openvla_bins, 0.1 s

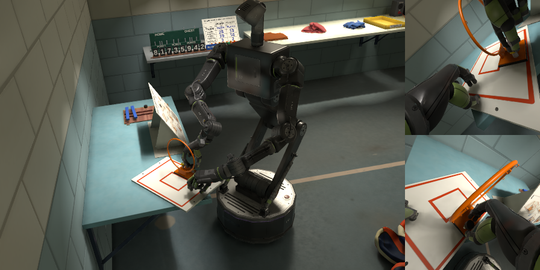R -48 143 1646, 5 91 42, -94 -10 32, 31, tips 13 24 124, 24 69 125, 6 70 125, -9 40 63, -22 39 58. L -25 241 1534, -36 79 50, 93 36 10, 29, tips 15 -25 124, 24 -69 125, 6 -70 125, -10 -40 66, -22 -39 59. Base. Camera 1724, -6 -86 -51

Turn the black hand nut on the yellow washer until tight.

128 128 128 128 128 128 80 128 128 128 128 128 128 128 128 128 127 128 130 128 128 128 128 128 128 128 128 128 111 128 128 128 128 128 128 128 128 128 128 128 128 128 128 128 128 128 128
